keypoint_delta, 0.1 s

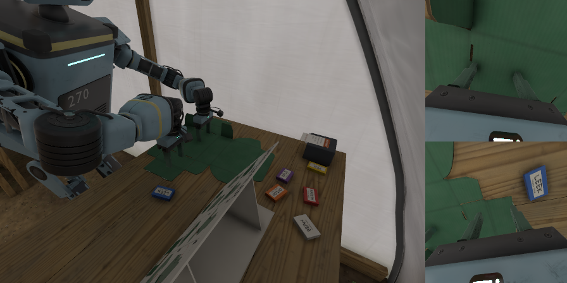R -135 466 574, 0 100 1, -49 0 -87, 60. L -37 529 847, 1 100 -1, -50 0 -87, 79. Base. Camera 544, 1 56 83, 100 -1 0

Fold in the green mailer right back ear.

R502501500499500501500500501 L498516502496500497500500505 B500500500
